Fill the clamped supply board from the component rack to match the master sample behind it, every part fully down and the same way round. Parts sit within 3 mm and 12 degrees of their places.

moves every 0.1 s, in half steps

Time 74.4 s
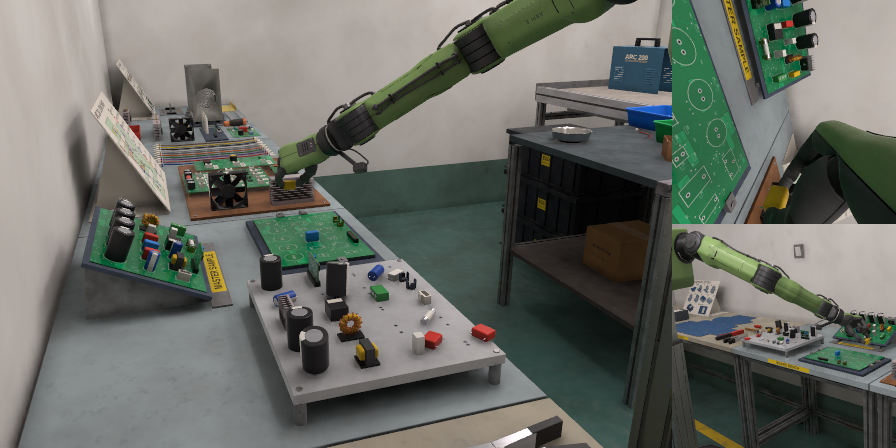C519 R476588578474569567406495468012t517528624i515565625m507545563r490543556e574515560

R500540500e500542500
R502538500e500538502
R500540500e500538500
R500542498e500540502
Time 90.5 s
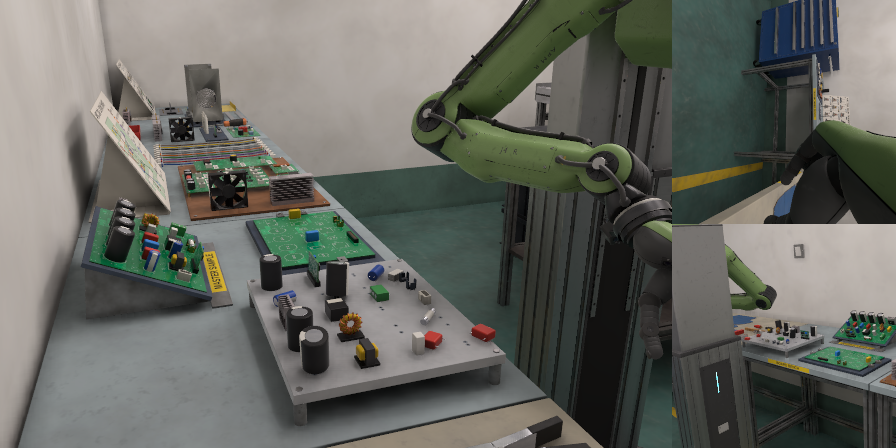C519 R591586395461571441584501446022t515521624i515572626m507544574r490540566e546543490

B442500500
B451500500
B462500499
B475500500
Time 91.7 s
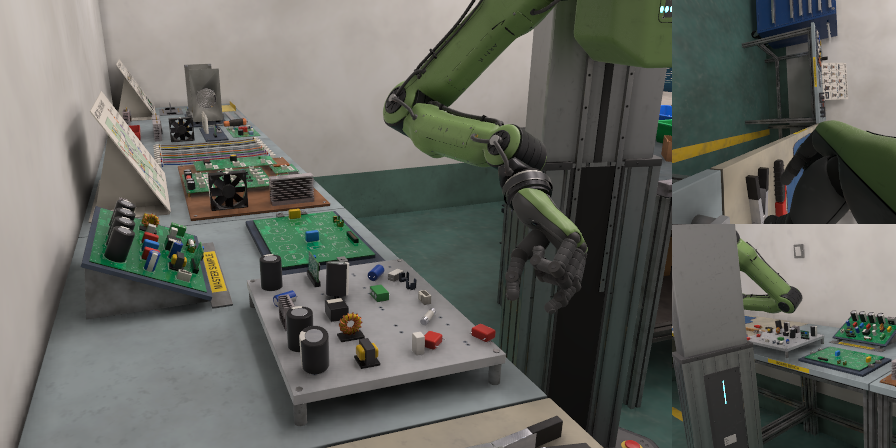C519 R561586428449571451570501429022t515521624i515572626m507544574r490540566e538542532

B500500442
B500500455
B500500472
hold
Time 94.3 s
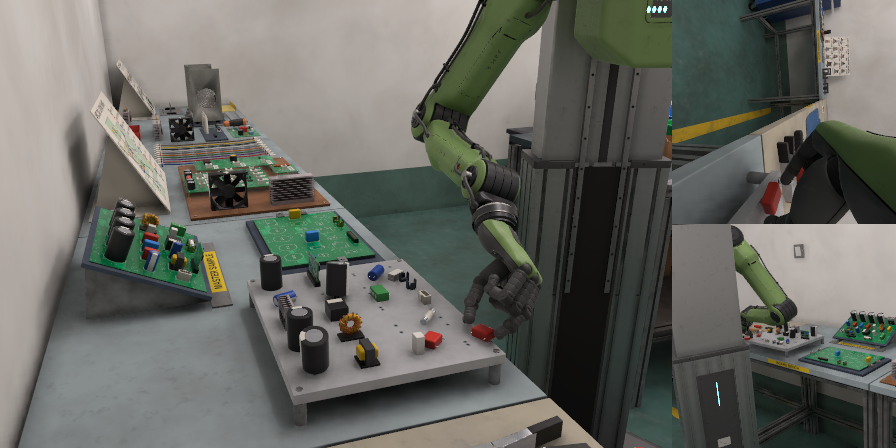C519 R551599434443569456562500421022t515521624i515572626m507544574r490540566e552550545

R500508500
R500504500
hold
hold
Rt500503501i500495500
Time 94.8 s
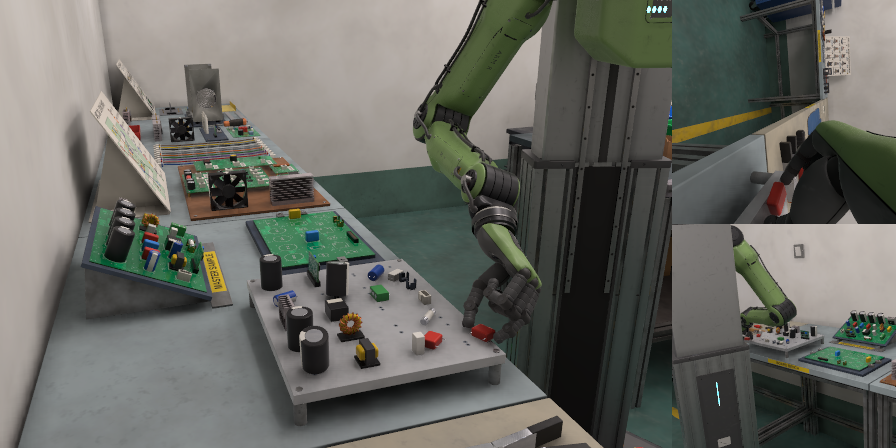C519 R551600434443569456562500421022t515521624i515572626m507544574r490540566e553551545

R501502502t500504501
Rt500504500i500494500
Rt500506500i500494500
Rt499506500i500494500
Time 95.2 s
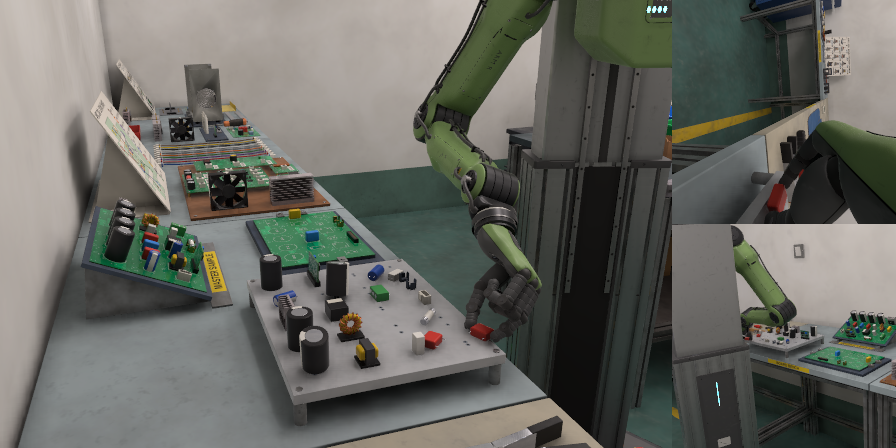C519 R551600435443569456562500421015t515525625i515566626m507544574r490540566e553551545

Rt499502500i500496500
Rt500507498i501492498r500500499
Rt502514496i503485495m500500497r500500497
Rt503521493i504480492
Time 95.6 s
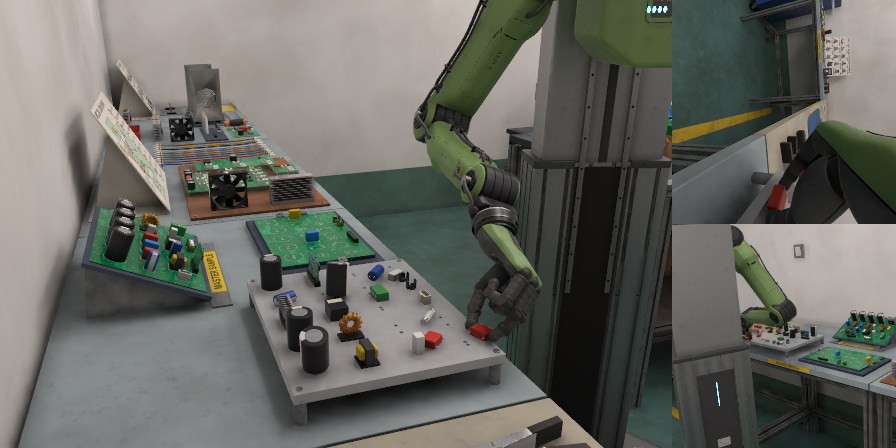C519 R551600435443569456562500421012t515527625i515564626m507544573r490540565e553551545

Ri503481493m500500497r500500497
Rt502522493i503480493m500500497r500500497
R499498498t502521494m500500497
R499496498m500500497r500500497
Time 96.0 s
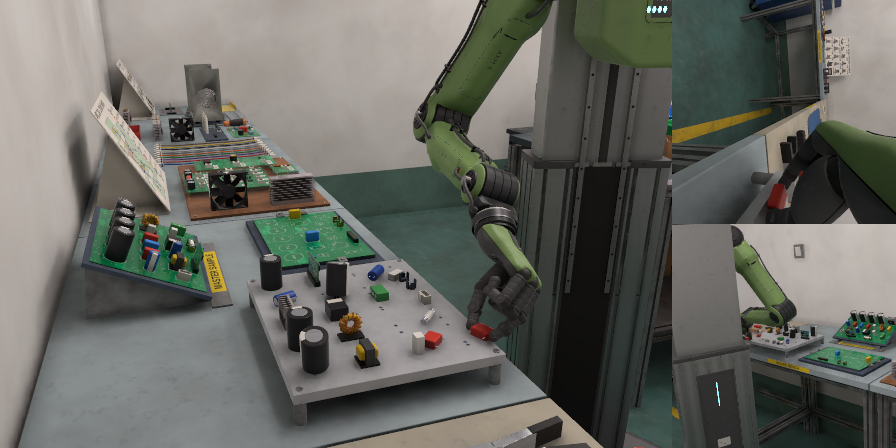C519 R551600435443569456562500421011t515528624i516564625m507544569r490541561e553551545

R502492499
R502490499i502479493m500500497r500501497
R502486499
R500484500
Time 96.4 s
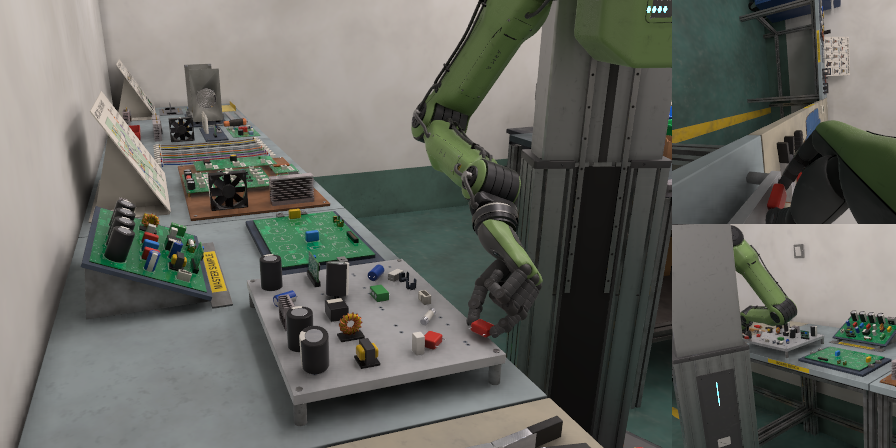C519 R551598434443569456562500421011t515528624i516564626m507544566r490541558e552550545

Rm500501497r500501498
R500496500
hold
hold
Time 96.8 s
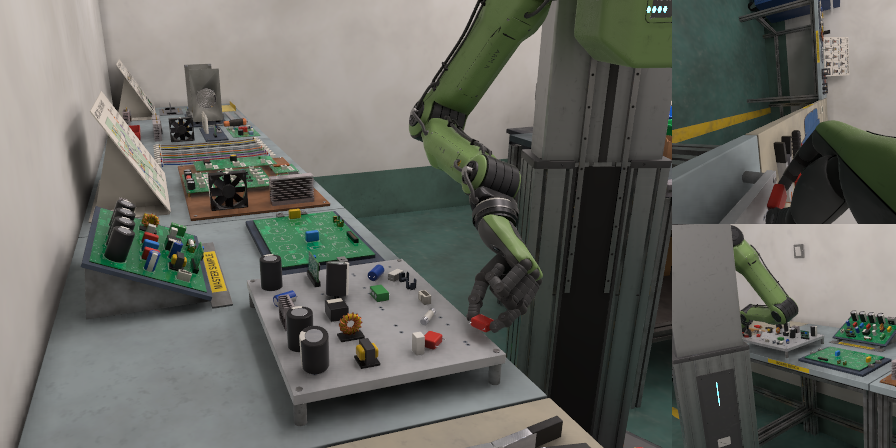C519 R551597434443569456562500421012t515528624i515564626m507545563r490542556e551550545

R500494500
R500482500e500482500
R500466500e503464500
R500458500e503454500
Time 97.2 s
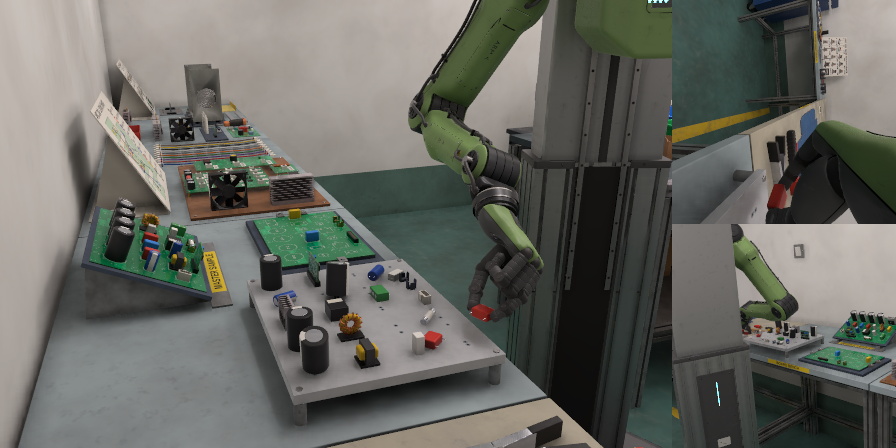C519 R551592434443569456562500422012t515528624i515564626m507545563r490542556e551546545

R501462502e503460500
R501474502
Re500490500
hold
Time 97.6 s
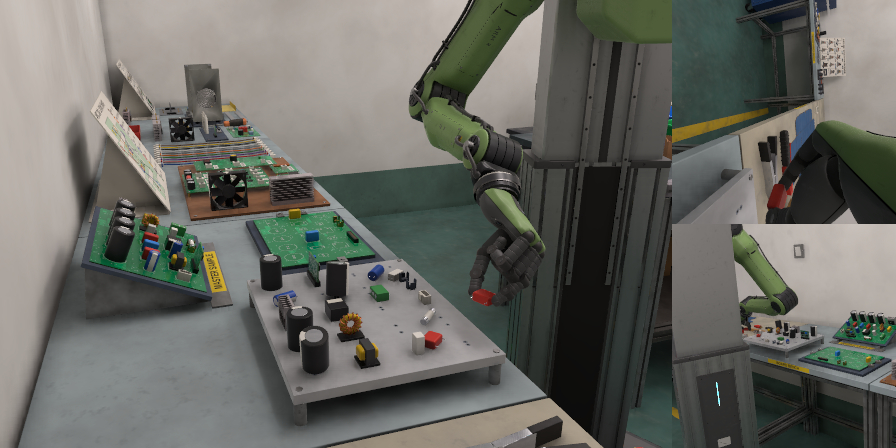C519 R551588435443569456562500421012t515528624i515564626m507545563r490542556e551540545

hold
hold
R502498499
R500492500498498501500
R500476500498494504500
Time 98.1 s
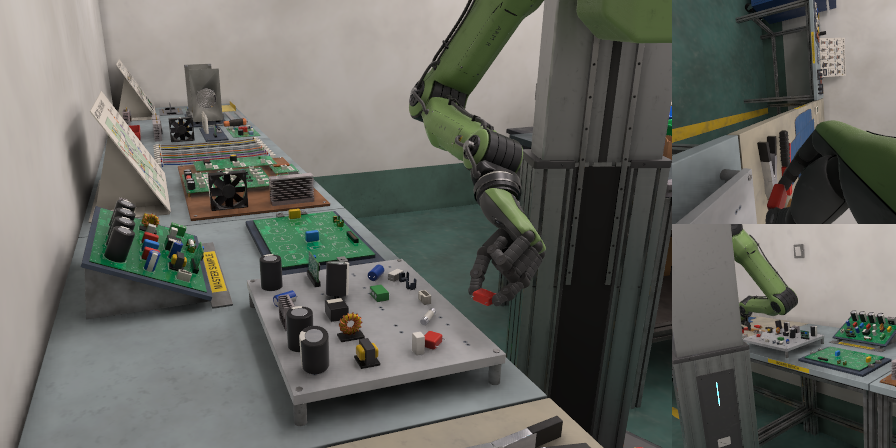C519 R551587434443569455562500422012t515528624i515564626m507545563r490542556e551540545

R497458500497492507500
R495444496494490502500
R496444488489492495500
R504466478484496484500
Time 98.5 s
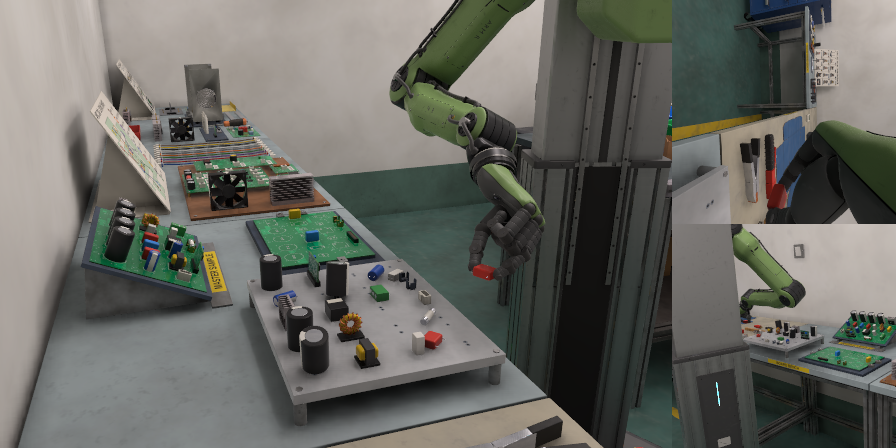C519 R551577433446566449567498426012t515528624i515564626m507545563r490542556e540533545

R508486470481502477500
R507496468482504474500
R504498468483504473500
R498500470483504473500
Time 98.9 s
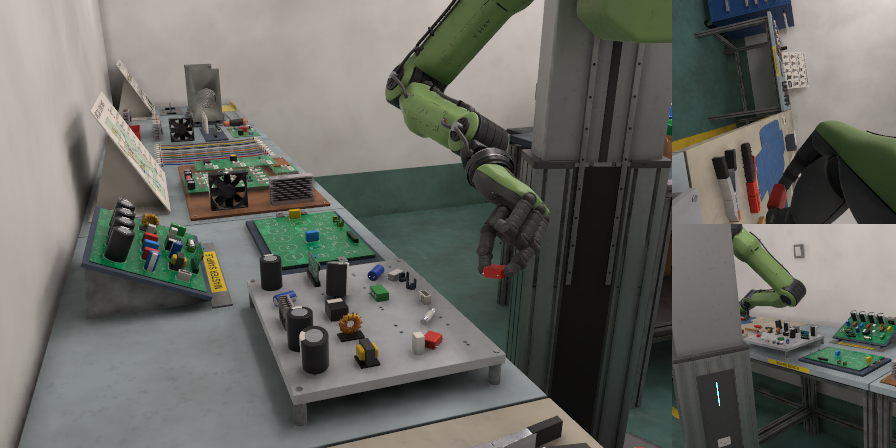C519 R552575427457568441563476426012t515528624i515564626m507545563r490542556e540534543

R493500473485504472500
R489500478488502469500t503521494r500501500
R487500482489502471500
R484502487491500470500
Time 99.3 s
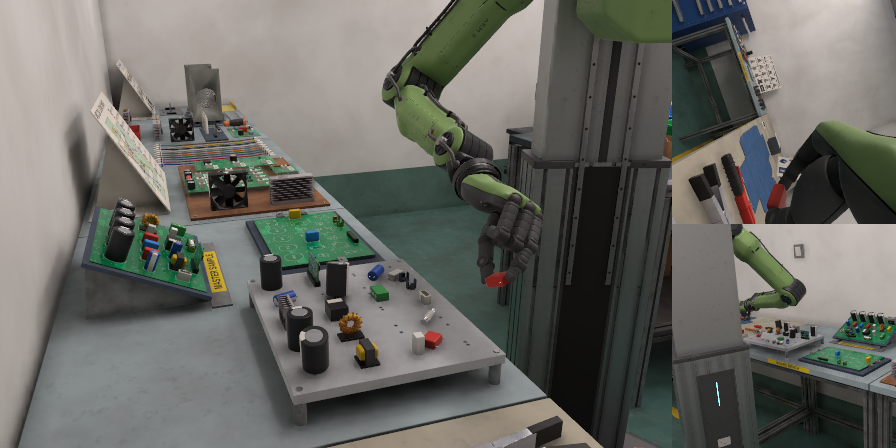C519 R551575422471570435555457428012t516528624i515564626m507545563r490543556e538534540

R481502491492498469500
R481500494494498467500
R479498495495498469500
R477498499498496470500
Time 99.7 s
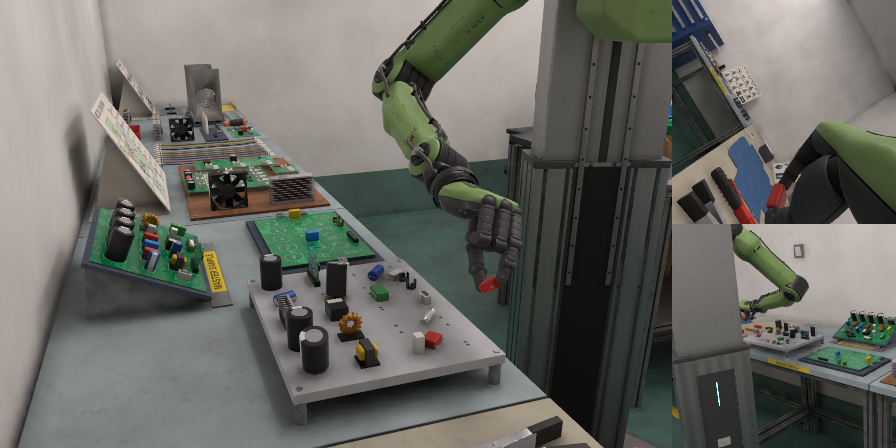C519 R547575420488572432544442431012t516528625i515564626m507545563r490543556e533530537

R473500504500496468500
R473502507500496468500
R470502509502496469500
R466500511504496468500
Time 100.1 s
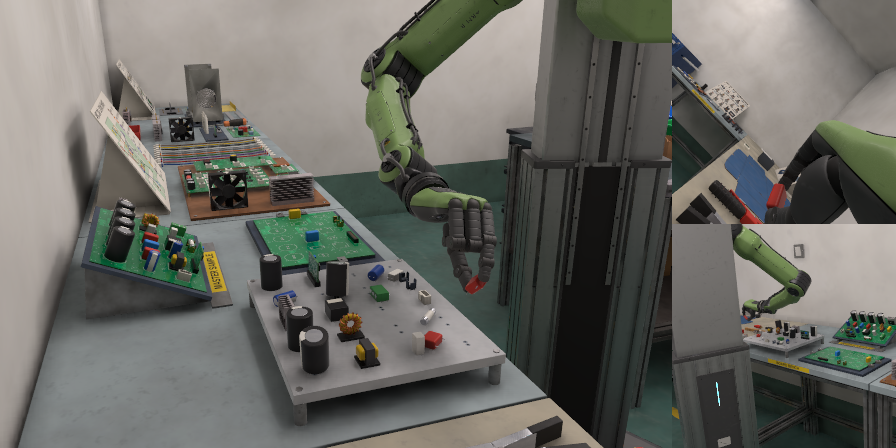C519 R542575421507573432532434432012t516528625i515564626m507545563r490543556e527526535

R464502515505496469500
R461502518508496470500
R459502522508498470500
R456500524511498470500
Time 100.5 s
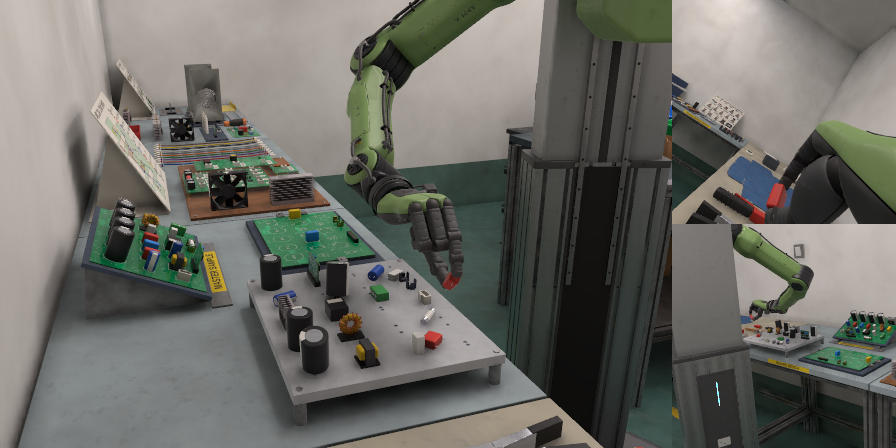C519 R535576425526573436519432429012t516528625i515564626m507545563r490543556e523521534

R455500527512498472500
R453500531514498471500
R452502532515498472500
R451500535518500473500
